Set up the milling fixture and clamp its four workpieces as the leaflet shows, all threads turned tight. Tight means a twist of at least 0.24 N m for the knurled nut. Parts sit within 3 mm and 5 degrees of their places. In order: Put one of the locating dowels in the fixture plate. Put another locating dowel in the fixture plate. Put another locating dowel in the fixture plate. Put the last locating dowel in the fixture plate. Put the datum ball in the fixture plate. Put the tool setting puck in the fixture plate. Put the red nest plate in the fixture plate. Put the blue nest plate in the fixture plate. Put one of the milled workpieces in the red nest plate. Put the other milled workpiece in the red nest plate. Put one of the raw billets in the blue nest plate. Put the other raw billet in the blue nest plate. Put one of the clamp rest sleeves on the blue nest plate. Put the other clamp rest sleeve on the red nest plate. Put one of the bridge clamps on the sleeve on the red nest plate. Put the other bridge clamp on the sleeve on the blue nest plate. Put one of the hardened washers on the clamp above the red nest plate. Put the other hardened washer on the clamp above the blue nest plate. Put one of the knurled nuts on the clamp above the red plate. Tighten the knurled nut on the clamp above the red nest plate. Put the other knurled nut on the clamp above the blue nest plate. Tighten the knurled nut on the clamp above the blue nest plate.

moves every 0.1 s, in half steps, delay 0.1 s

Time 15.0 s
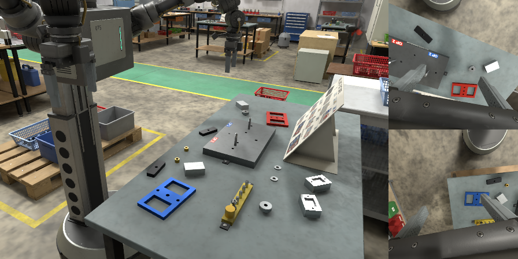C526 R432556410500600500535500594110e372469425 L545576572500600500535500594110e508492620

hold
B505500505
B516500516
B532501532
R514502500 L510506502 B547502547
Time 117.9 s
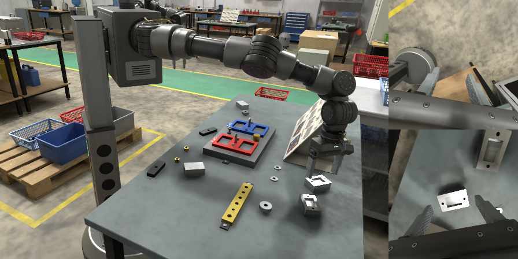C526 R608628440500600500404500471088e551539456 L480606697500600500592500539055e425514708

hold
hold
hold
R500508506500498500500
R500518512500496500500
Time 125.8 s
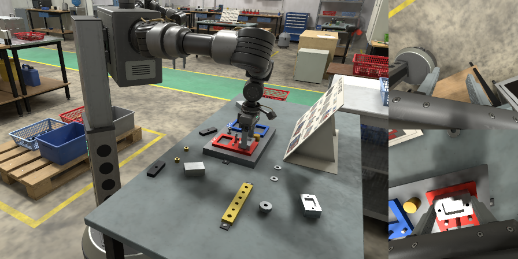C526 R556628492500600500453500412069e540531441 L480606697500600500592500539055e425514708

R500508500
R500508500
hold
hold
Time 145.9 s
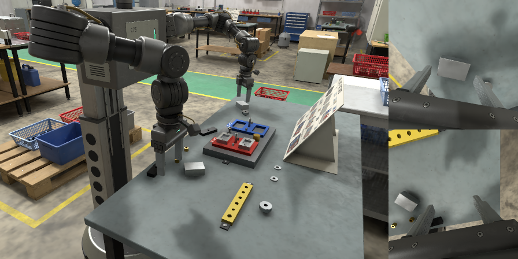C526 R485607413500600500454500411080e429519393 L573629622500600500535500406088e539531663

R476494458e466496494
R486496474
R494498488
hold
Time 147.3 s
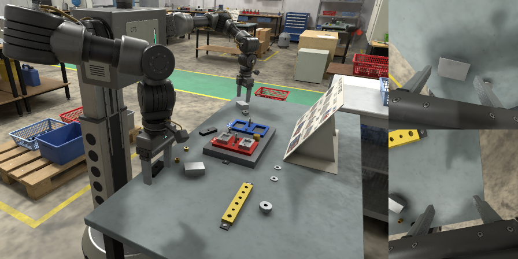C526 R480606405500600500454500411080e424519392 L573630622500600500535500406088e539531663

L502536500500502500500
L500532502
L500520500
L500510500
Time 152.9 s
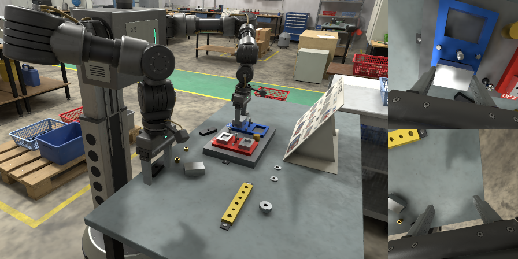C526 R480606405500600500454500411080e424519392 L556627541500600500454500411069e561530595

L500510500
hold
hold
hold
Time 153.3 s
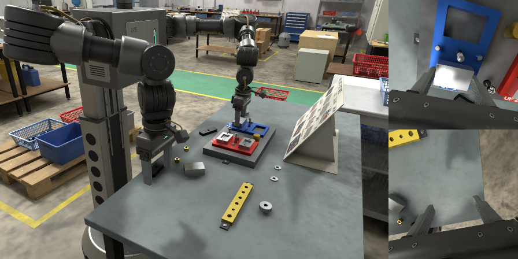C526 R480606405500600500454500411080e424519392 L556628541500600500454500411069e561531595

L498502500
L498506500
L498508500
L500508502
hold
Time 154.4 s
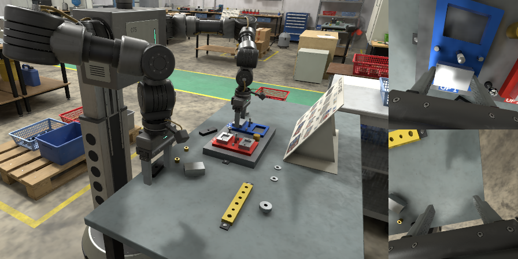C526 R480606405500600500454500411080e424519392 L556630541500600500453500412069e561532594

hold
L500500500
hold
hold
hold
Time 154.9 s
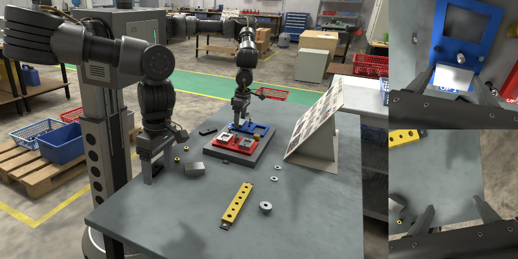C526 R480606405500600500454500411080e424519392 L556630541500600500453500412080e561533594

L500490500
L500476500
L500456500
L500442502
L500440500
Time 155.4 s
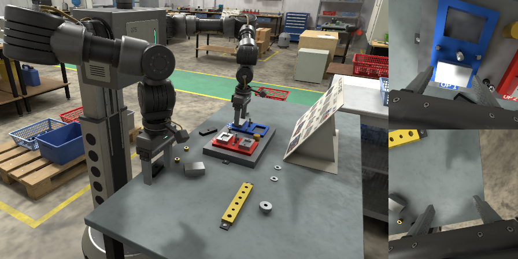C526 R480606405500600500454500411080e424519392 L556624541500600500453500412080e560528596

L498448500
L500462500
L502476502
L500488502
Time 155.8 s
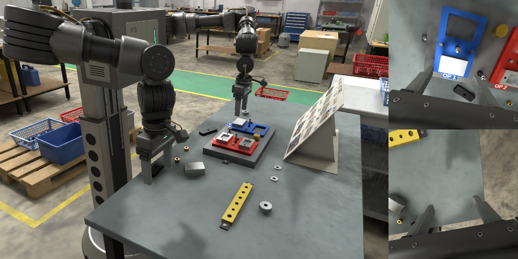C526 R480606405500600500454500411080e424519392 L556615541500600500453500412080e560522597

hold
hold
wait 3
L500502500
hold
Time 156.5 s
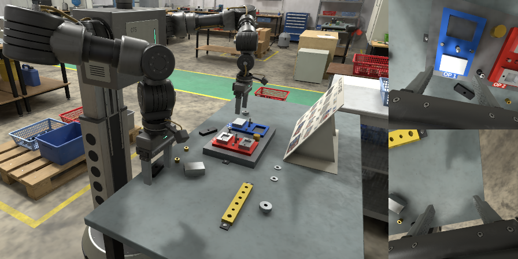C526 R480606405500600500454500411080e424519392 L556614541500600500453500412080e560522597

hold
hold
B500500496
B500500485
B500500468
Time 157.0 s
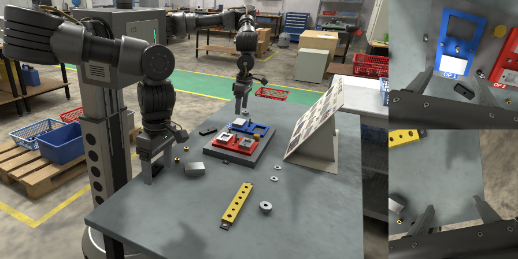C526 R479606404500600500453500412080e422519392 L556614540500600500453500412080e561522595

R496500498 L498500496 B500500452
R494502496 B500500439
R494500496500502498500 B500500431
R496500498 L498498498 B500500426
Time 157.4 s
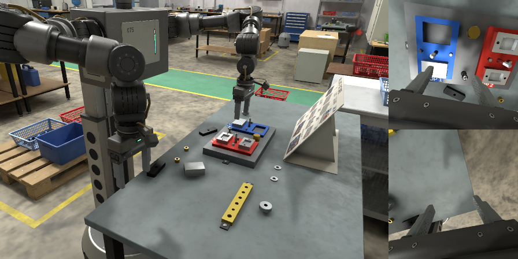C526 R457606397500600500441500419080e396519394 L553614521500600500441500420080e566522572

B500500428
B500500432
B500500443
B500500455
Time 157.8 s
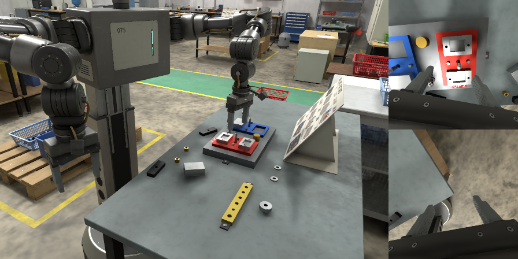C526 R426606393500600500425500433080e366519402 L544614495500600500426500433080e567522544

L502500502 B500500471
R504498502 L504500504
R508498502
hold
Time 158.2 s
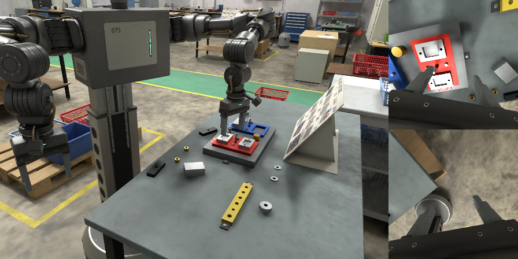C526 R414607393501600500421500439080e358519406 L540614486500600500421500438080e567522536

hold
R498500500 L498500500
hold
hold
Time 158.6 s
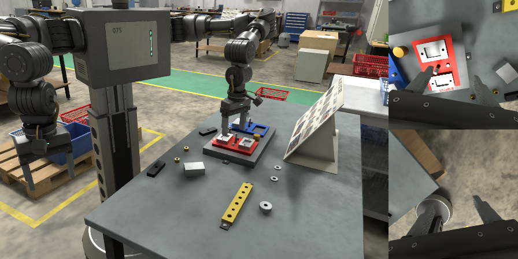C526 R416606394500600499421500439080e359519405 L541614487500600500421500438080e567522537

hold
L500500500500500500508
L494502494500502500500
L482504486500506500500e488490480
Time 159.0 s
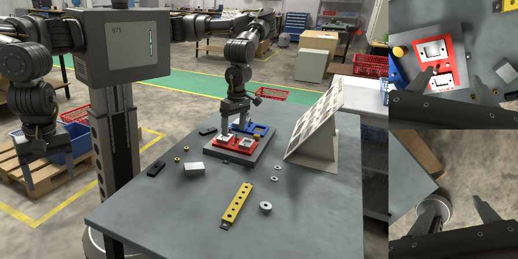C526 R416606394500600499421500439080e359519405 L540614487500600500421500438080e566522536

L466510474500514500500e476484462
L452514462500520500500e466492446
L436520448500526500500e454506430
L422524438500532500500
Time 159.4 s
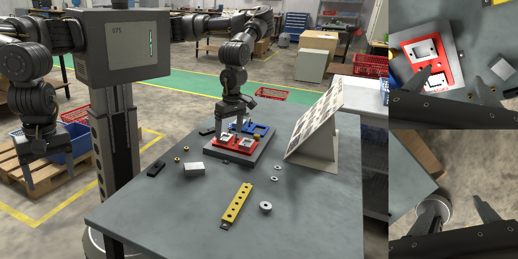C526 R415606394500600499421500439080e359519405 L535616482500600500416500445088e562520530

L418526434500534500500
L416524434500534500500
L422524440500532500500
L432522446498528500500
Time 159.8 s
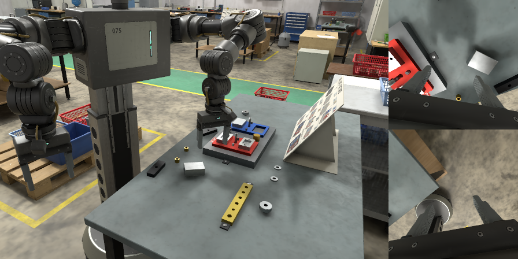C526 R415606394500600499421500439080e359519405 L517622468500600501405500468088e547525510

L446524458498522500500
L460526468498516500500
L476524482500510500500
L490520492
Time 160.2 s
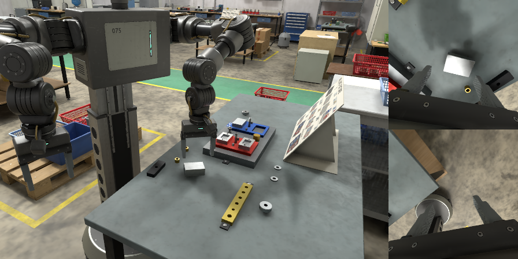C526 R415606394500600499421500439080e359519405 L506627460500600500402500482088e538529503

L498512498
L500504500498500500500
L500500500
hold
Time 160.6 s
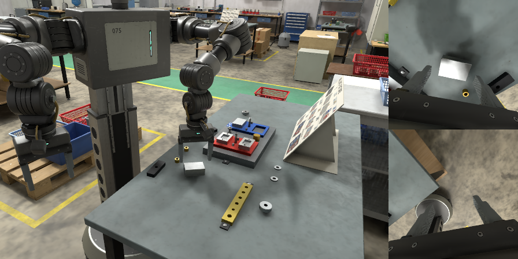C526 R416606394500600499421500439080e359519405 L505629459500600500401500483088e537530502

hold
L498510500
L496522500
L496534502
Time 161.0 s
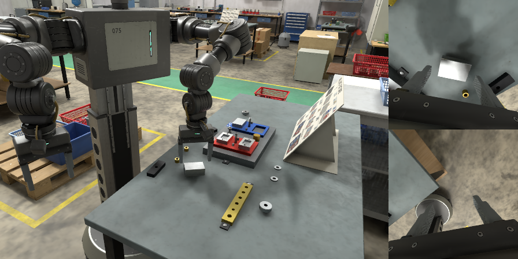C526 R415606394500600499421500439080e359519405 L505630459500600500401500483088e537531502

L498538502
L500532500
L500522500
hold
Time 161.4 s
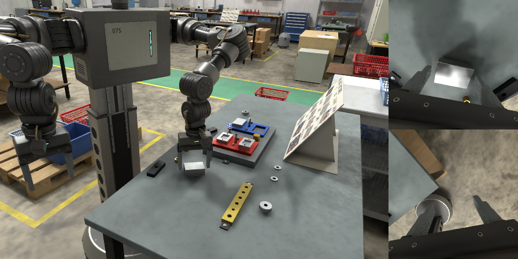C526 R416606394500600499421500439080e359519405 L505637459500600500401500483088e536537501

hold
hold
L500500500500500500460
L500500500500500500460
L500500500500502500460
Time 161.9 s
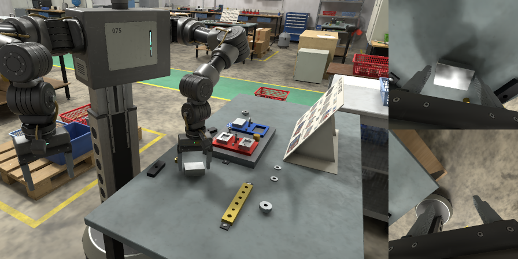C526 R415606394500600499421500439080e359519405 L505638459500600500401500483083e536537501

L500500502500500500460
L500500502500500500460
L500500502500500500490
L500500500500500500490
L500500500500500500490
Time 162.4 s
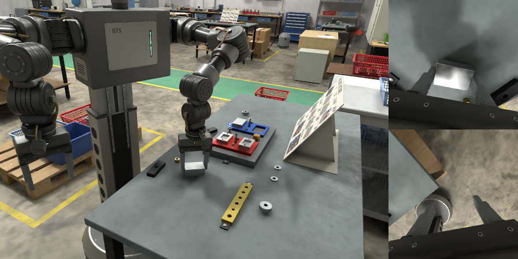C526 R415606394500600499421500439080e359519405 L505638459500600500401500484069e536537501

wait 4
L500486500
L500470500
L500444500
L502422502e508440508
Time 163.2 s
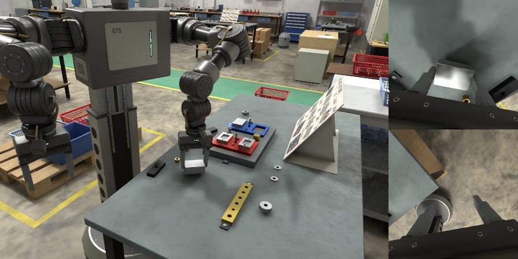C526 R416606394500600500421500439080e359519405 L505632459500600500401500484069e537533502

L504408506500498500500e510430512
L512408512500496500500e516430520
L532424532500488500500e538444538
L554444554502480500500e556460554
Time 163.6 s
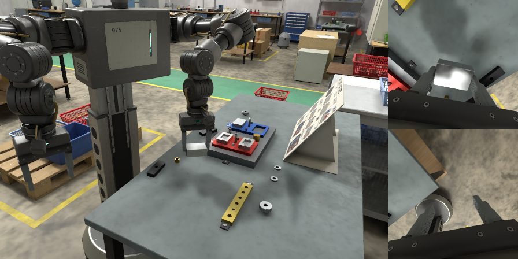C526 R415606394500600500421500439080e359519405 L507615462500600499402500480069e541520506

L572470570502474500500e570476568
L580490578500472502500e574494576
L582498582500470500500e576500584
L580500582500470500500e568500586
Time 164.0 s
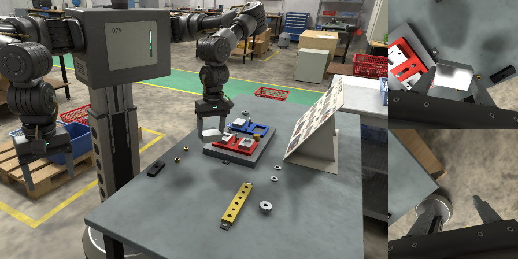C526 R416606394500600500421500439080e359519405 L521611474500600499407500464069e552517517

L580500582502470500500e562498590
L580498580502470500500e556500592
L580498580500472500500e550500596
L580498580500472500500e544500598
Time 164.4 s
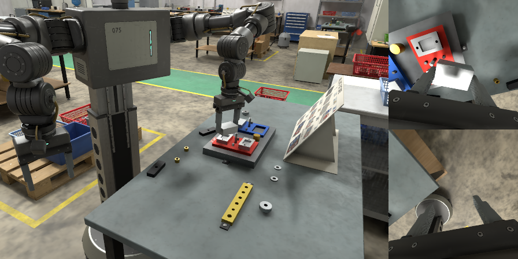C526 R415606394500600500421500439080e359519405 L539611493500600500418500443069e568517540

L580500582500470500500e540502604
L580498580500470500500e532504602
L580498582502470500500e526502602
L580498580502470500500
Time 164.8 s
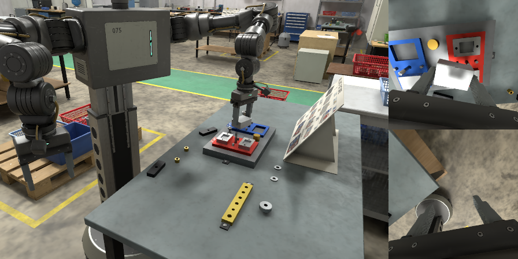C526 R416606394500600500421500439080e359519405 L555611509499600500431500427069e575518562

L580498580500470500500
L580500578500470498500
L570516572500474498500
L558536560500478500500
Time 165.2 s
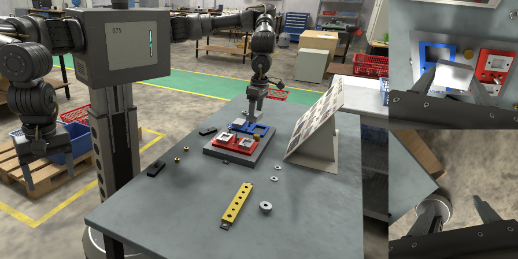C526 R416606394500600499421500439080e359519405 L571612525500600500447500415069e577521581

L538552540500486500500
L520556518500492498500e502526504
L506546506
L500528500
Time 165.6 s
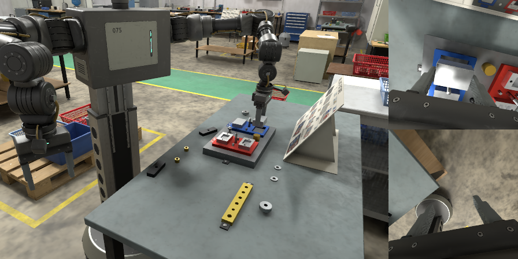C526 R416606394500600499421500439080e359519405 L576623531500600500454500411069e578526585

L498510500500500500500
hold
hold
L500498500
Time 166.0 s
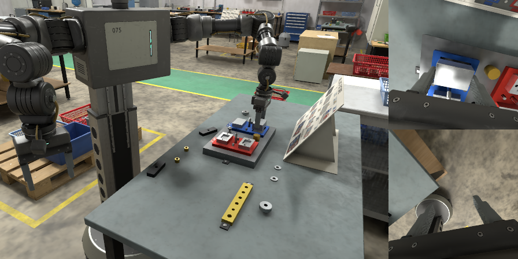C526 R416606394500600499421500439080e359519405 L576625531500600500454500411069e578527584

hold
L500500498
L500502498
L500504500
L500508500
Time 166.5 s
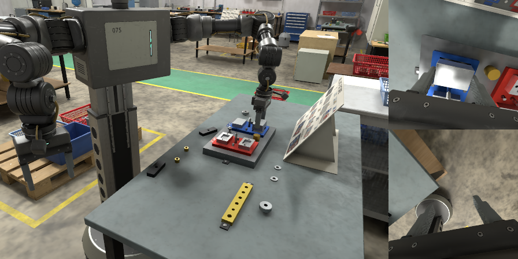C526 R416606394500600499421500439080e359519405 L576626530500600500454500411069e578528584

L500512500
L500514500
L498510500
hold
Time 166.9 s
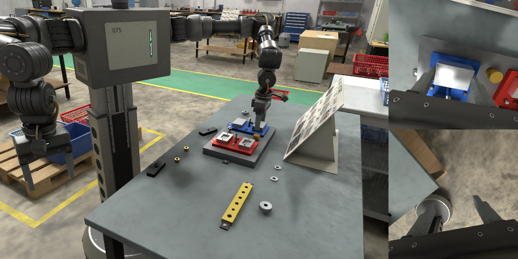C526 R416606394500600499421500439080e359519405 L577629530500600500454500411069e578529583

hold
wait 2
L500502502
L500506502
L500508500
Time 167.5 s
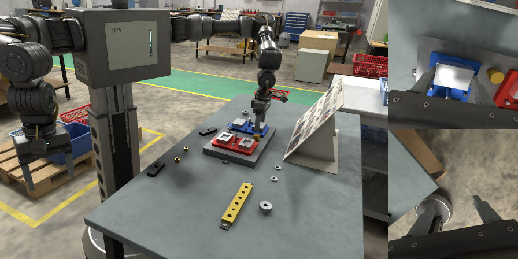C526 R416606394500600499421500439080e359519405 L576629530500600500454500411069e578530583

L500506500
L500504500
hold
hold
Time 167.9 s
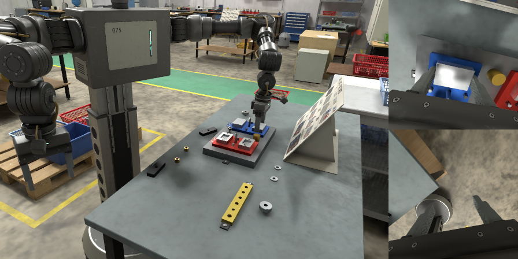C526 R415606394500600499421500439080e359519405 L576630530500600500454500411069e578530583

L500502502500500500511
hold
hold
L500502500
hold
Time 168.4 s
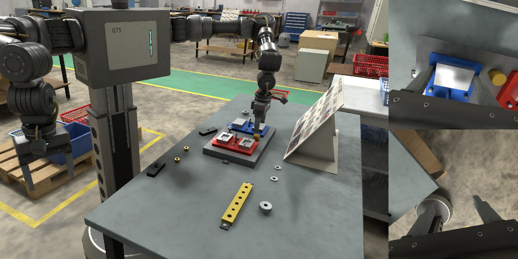C526 R416606394500600499421500439080e359519405 L576631530500600500454500411080e578530583

hold
L500486500
L498472500
L496450498
L488434496500500500460
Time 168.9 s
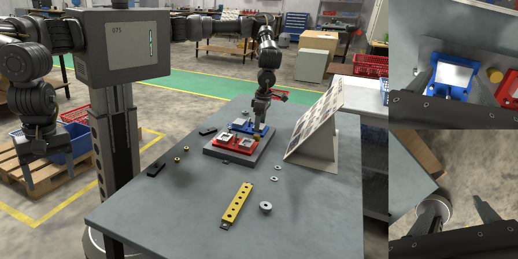C526 R416606394500600499421500439080e359519405 L576625530500600500454500411080e578528584

L462432484500500500460
L434444472502500500461e498464472
L410468460e498474444
L400486456e496482426
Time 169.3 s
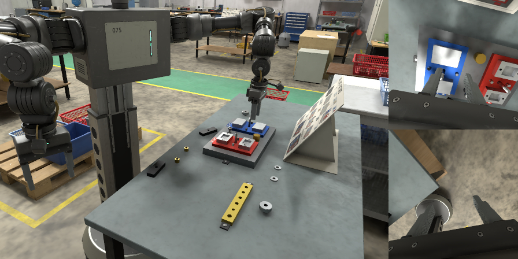C526 R416606394500600499421500439080e359519405 L565614525501600500454500411038e577521579

L394498454500500502500e494490420
L394500454
L392502455
L392500455
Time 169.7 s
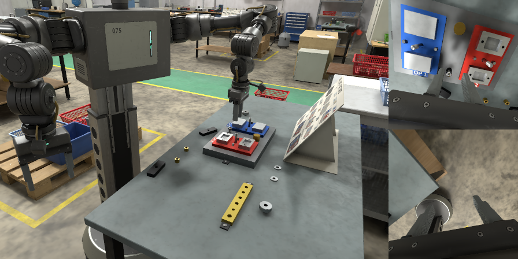C526 R416606394500600499421500439080e359519405 L543614516500600500454500411036e575520561

L394498454
L394500454e459494386
L394500456e447492384
L394500456
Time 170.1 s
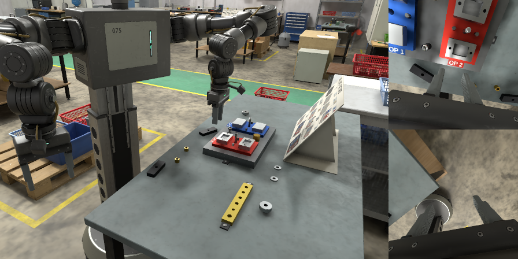C526 R416606394500600499421500439080e359519405 L522614507500600500454500411036e567519538

L396504456
L400512458
L418534466
L438554474
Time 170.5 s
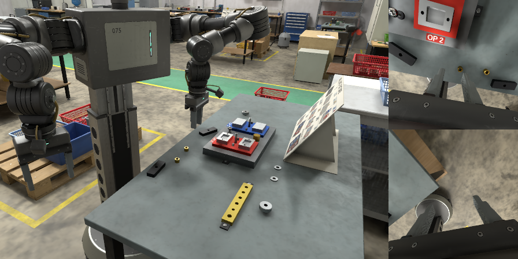C526 R415606394500600499421500439080e359519405 L502617498500600500454500411036e553522517

L468566486
L486566496
L498550500
L500532502e498522496
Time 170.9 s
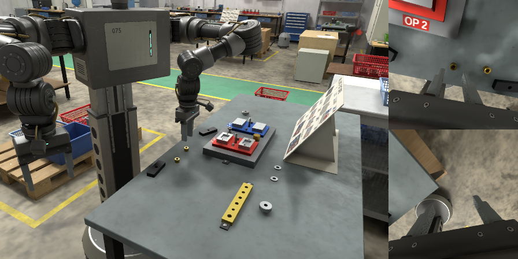C526 R416606394500600499421500439080e359519405 L497629496500600500454500411036e550534512

L500514500
hold
L500500500
hold
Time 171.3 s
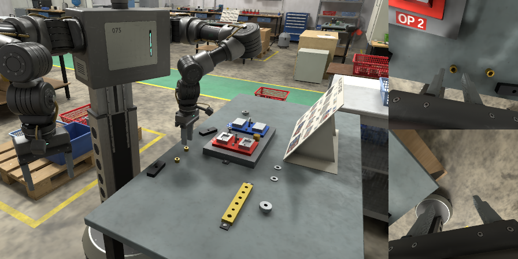C526 R415606394500600499421500439080e359519405 L497631496500600500454500411036e549535512

hold
hold
L498512500
L498524500
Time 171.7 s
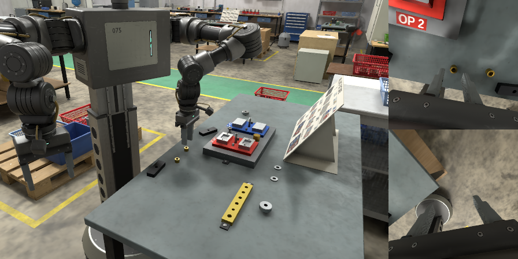C526 R415606394500600499421500439080e359519405 L497632496500600500454500411036e549535512

L498536500
L500538500
L500532500
L500522502
